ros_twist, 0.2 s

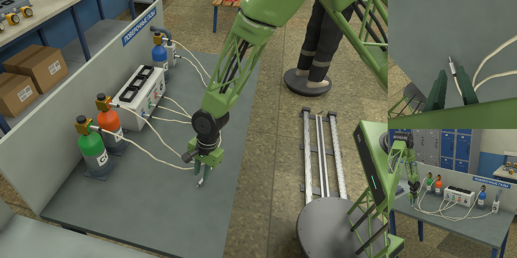R 741 200 37, 7 16 -98, 92 -40 0, 25. Base. Camera 654 745 797, 15 -71 -69, -98 -20 0

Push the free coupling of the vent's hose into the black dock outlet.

twist: {linear: {x: 0.001, y: 0.000, z: -0.103}, angular: {x: 0.00, y: 0.00, z: 0.03}}
gripper: {position: 0.025}
cmd_vel: {linear: {x: 0.000, y: 0.000}, angular: {z: 0.00}}
